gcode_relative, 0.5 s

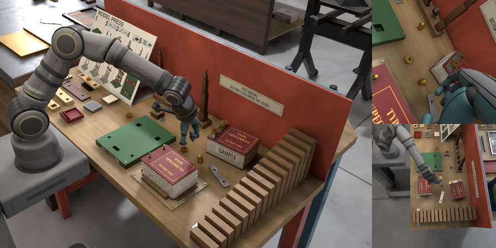R 412 -314 1007, -27 -21 -94, 93 19 -31, 21, tips 13 16 90, 14 63 91, 5 37 62. Base. Camera -235 -948 1765, 56 57 -60, 72 -69 3

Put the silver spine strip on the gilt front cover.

G91 G1 X49.7 Y-69.8 Z-60.7 A8.8 B-12.6 C-24.6 S21.3
